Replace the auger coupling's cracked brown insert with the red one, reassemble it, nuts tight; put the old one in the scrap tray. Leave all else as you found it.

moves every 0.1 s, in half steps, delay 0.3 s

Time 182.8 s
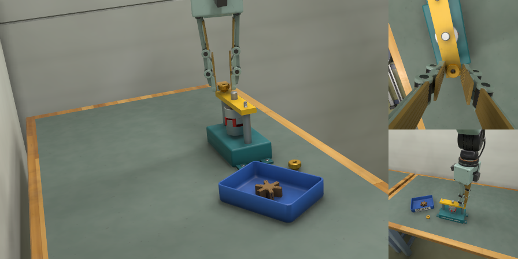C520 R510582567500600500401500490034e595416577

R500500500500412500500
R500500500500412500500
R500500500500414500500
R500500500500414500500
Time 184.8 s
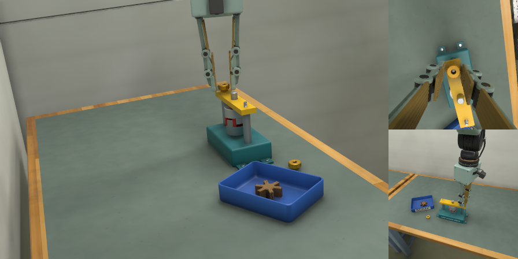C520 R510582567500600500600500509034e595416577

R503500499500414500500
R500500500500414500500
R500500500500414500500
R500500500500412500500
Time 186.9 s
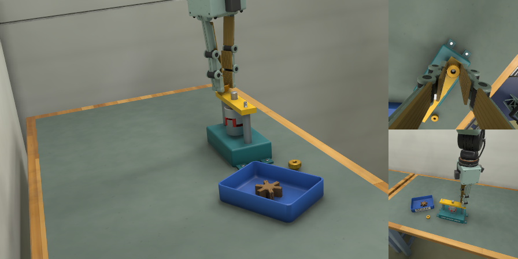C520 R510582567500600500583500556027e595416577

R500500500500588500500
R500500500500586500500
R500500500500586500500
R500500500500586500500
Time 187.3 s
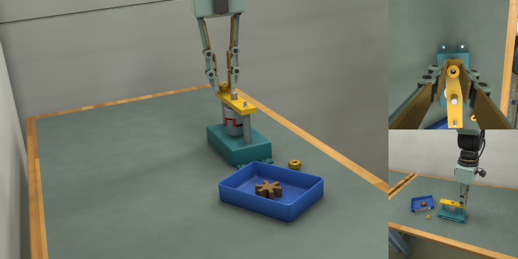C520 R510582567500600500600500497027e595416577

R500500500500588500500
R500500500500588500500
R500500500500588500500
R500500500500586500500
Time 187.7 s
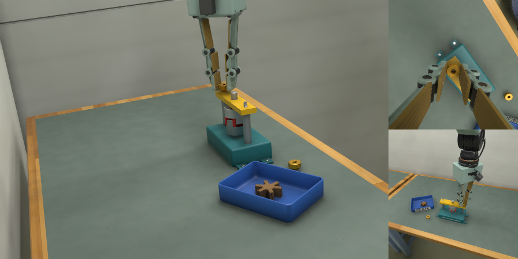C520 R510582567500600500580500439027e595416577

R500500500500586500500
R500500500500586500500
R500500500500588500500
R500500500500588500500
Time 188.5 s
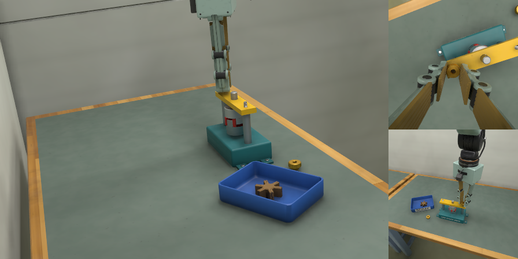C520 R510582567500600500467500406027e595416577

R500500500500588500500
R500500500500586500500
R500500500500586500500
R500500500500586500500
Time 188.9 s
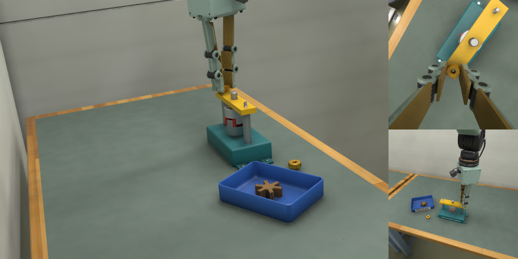C520 R510582567500600500418500443027e595416577

R500500500500588500500
R500500500500588500500
R500500500500586500500
R500500500500586500500
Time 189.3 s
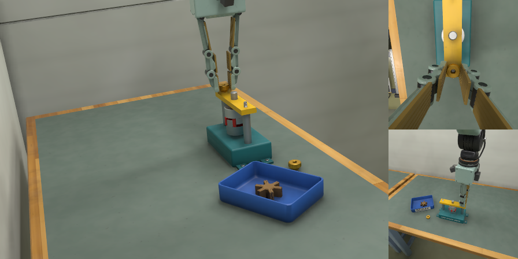C520 R510582567500600500400500501027e595416577

R500500500500586500500
R500500500500588500500
R500500500500588500500
R500500500500576500510
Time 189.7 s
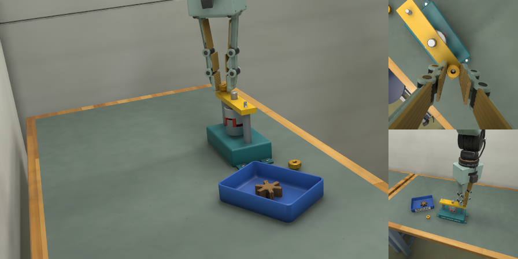C520 R510582567500600500419500559027e595416577

R500500500500546500507
hold
hold
hold
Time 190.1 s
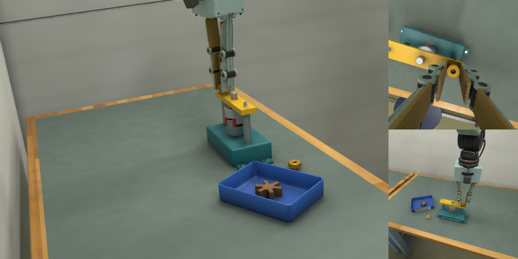C520 R510582567500600500464500593029e595416577

hold
R500500500500464500500
R500500500500430500500
R500500500500414500500
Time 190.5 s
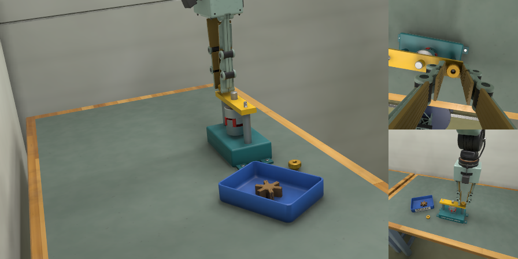C520 R510582567500600500467500594034e595416577

R500500500500414500500
R500500500500412500500
R500500500500412500500
R500500500500414500500
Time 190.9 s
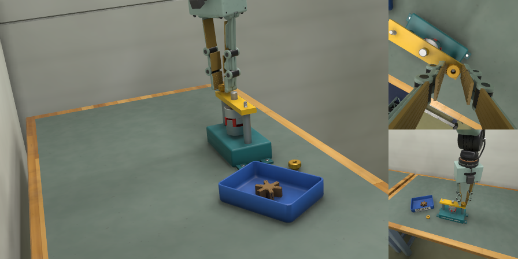C520 R510582567500600500423500563034e595416577

R500500500500414500500
R500500500500414500500
R500500500500412500500
R500500500500412500500
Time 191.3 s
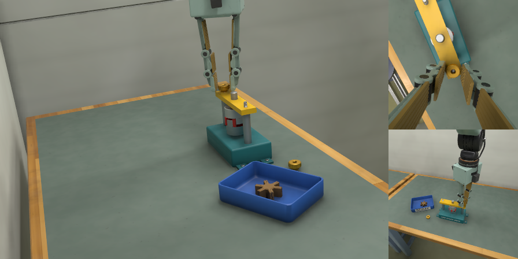C520 R510582567500600500400500506034e595416577

R500500500500414500500
R500500500500414500500
R500500500500414500500
R500500500500414500500
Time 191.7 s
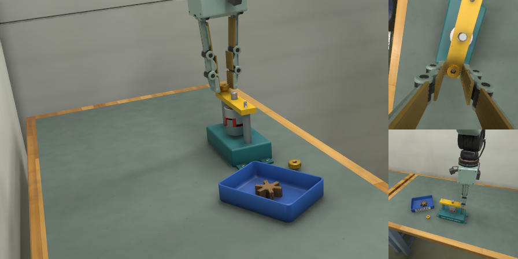C520 R510582567500600500416500446034e595416577

R500500500500414500500
R500500500500412500500
R500500500500412500500
R500500500500414500500
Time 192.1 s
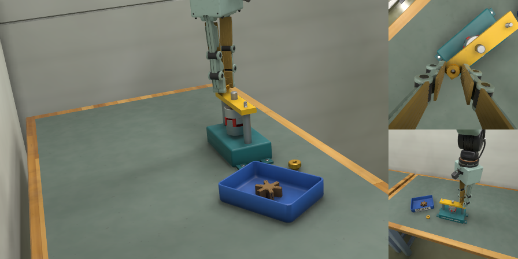C520 R510582567500600500463500407034e595416577

R500500500500414500500
R500500500502414501500
R500500500502412501500
R500500500500412500500
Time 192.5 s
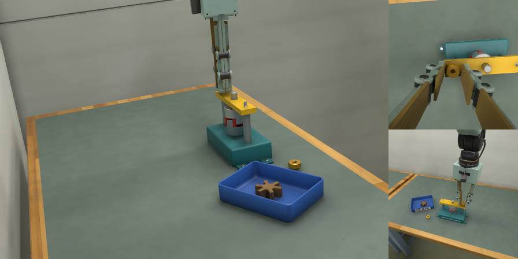C520 R510582567500600500524500403034e595416577

R499500502500414500500
R499500502500414500500
R500500500500414500500
R500500500500414500500
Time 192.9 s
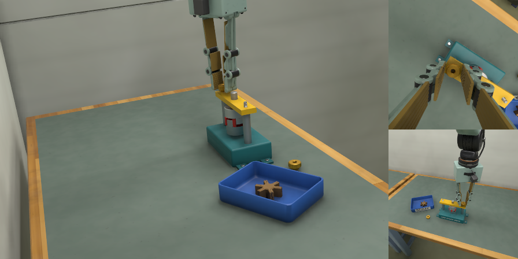C520 R510582567500600500577500436034e595416577

R500500500500414500500
R500500500500412500500
R500500500500412500500
R500500500500414500500
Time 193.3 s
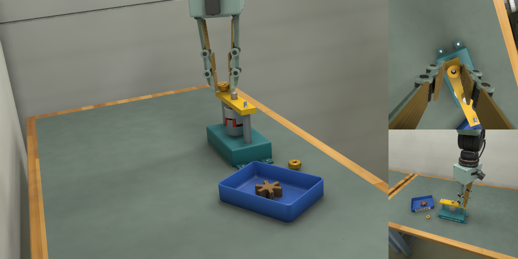C520 R510582567500600500600500492034e595416577

R502500501500414500500
R500500500500414500500
R500500500500412500500
R500500500500412500500
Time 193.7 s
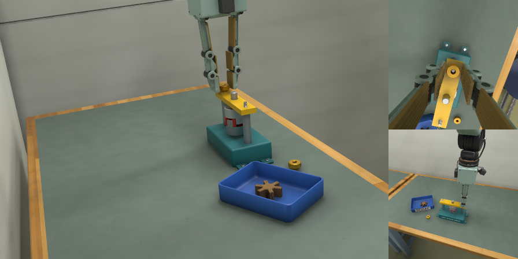C520 R510582567500600500585500552034e595416577

R500500500500414500500
R500500500500414500484
R500500500500436500500
R500500500500468500500
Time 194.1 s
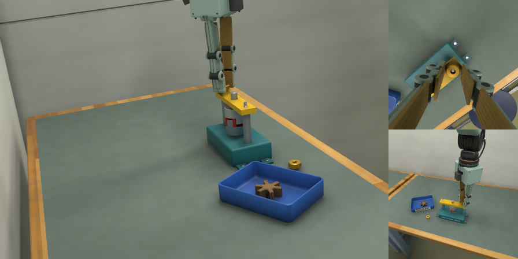C520 R510582567500600500538500592034e595416577

hold
R500500500
hold
hold
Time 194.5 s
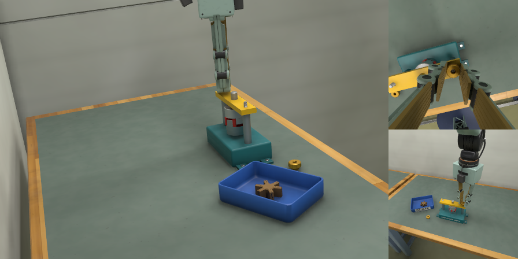C520 R510582567500600500510500600027e595416577

R500500500500522500500
R500500500500556500500
R500500500500580500500
R500500500500586500500
R500500500500586500500
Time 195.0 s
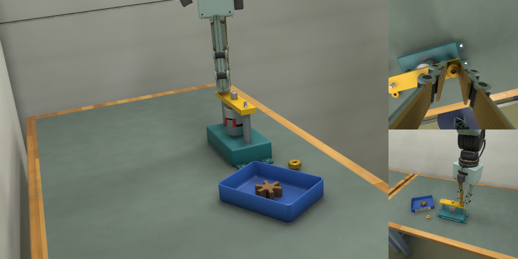C520 R510582567500600500520500598027e595416577

R500500500500586500500
R500500500500588500500
R500500500500588500500
R500500500500588500500
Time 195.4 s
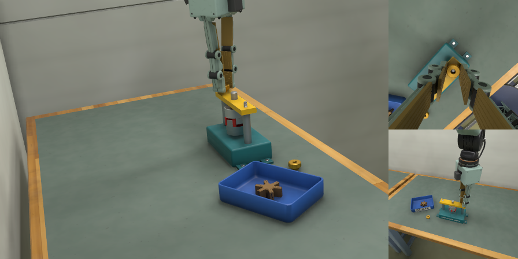C520 R510582567500600500573500568027e595416577

R500500500500586500500
R500500500500586500500
R500500500500586500500
R500500500500588500500
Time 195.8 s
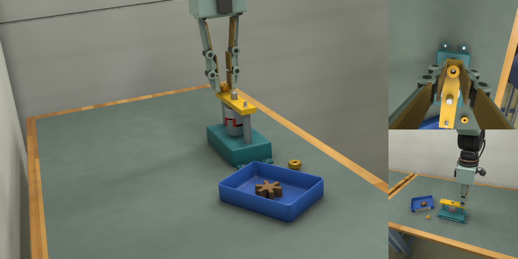C520 R510583567500600500599500512027e595416577

R500500500500588500500
R500500500500586500500
R500500500500586500500
R500500500500586500500
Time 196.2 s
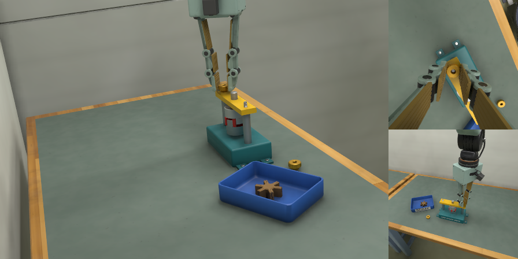C520 R510583567500600500588500452027e595416577

R500500500500588500500
R500500500500588500500
R500500500500588500500
R500500500500586500500
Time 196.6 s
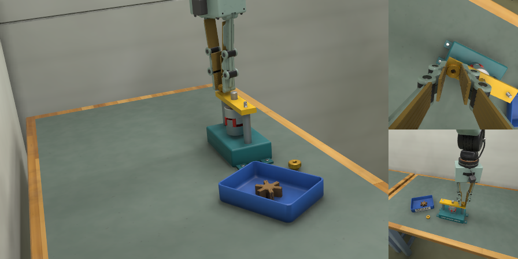C520 R510583567500600500544500410027e595416577

R500500500500586500500
R500500500500586500500
R500500500500586500500
R500500500500588500500
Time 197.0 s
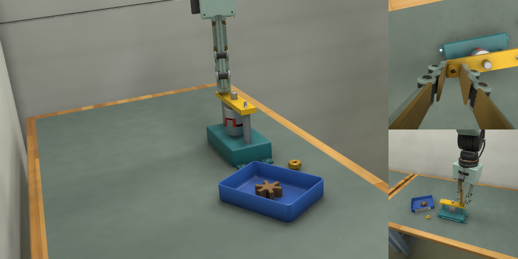C520 R510583567500600500482500402027e595416577

R500500500500588500500
R500500500500586500500
R500500500500586500500
R500500500500588500500
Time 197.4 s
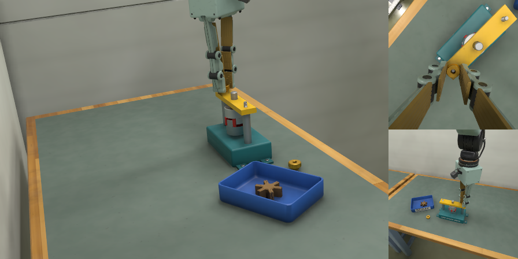C520 R510583567500600500428500431027e595416577

R500500500500588500500
R500500500500586500500
R500500500500586500500
R500500500500588500500
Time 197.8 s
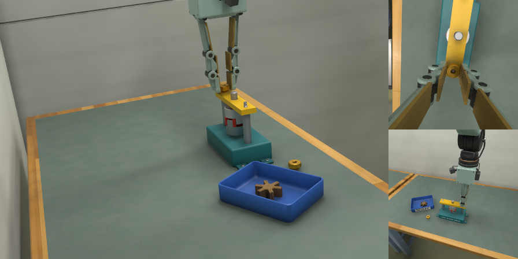C520 R510583567500600500401500486027e595416577

R500500500500588500500
R500500500500586500500
R500500500500586500500
R500500500500586500500
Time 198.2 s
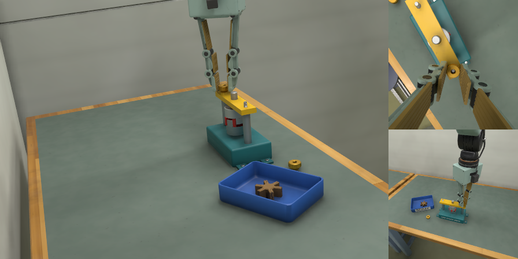C520 R510583567500600500412500547027e595416577

R500500500500578500510
R500500500500546500507
hold
hold
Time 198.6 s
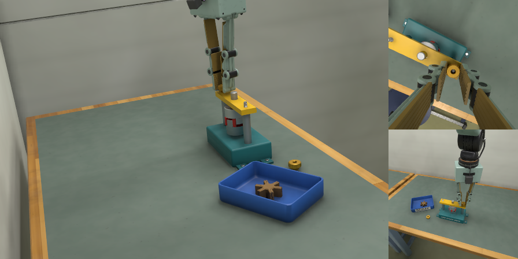C520 R510583567500600500454500589027e595416577

hold
hold
hold
hold
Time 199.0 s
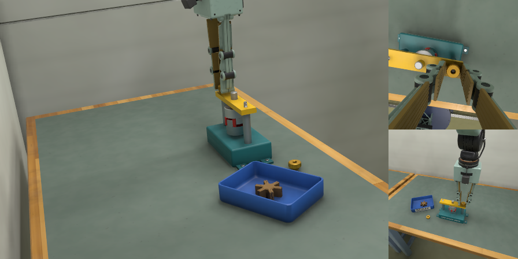C520 R510583567500600500466500594034e595416577

R500500500500466500500
R500500500500434500500
R500500500500416500500
R500500500500416500500
R500500500500416500500
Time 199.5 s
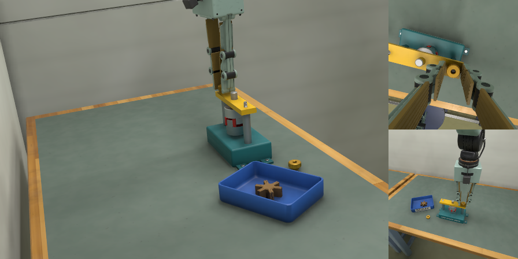C520 R510583567500600500446500584034e595416577

R500500500500416500500
R500500500500416500500
R500500500500416500500
R500500500500416500500
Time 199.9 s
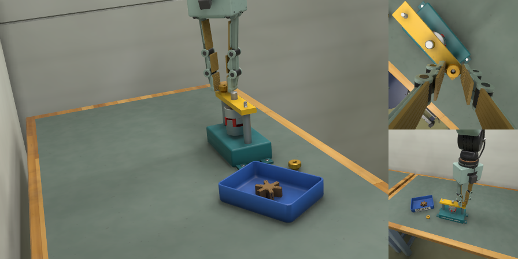C520 R510583567500600500408500538034e595416577

R500500500500416500500
R500500500500416500500
R500500500500416500500
R500500500500416500500
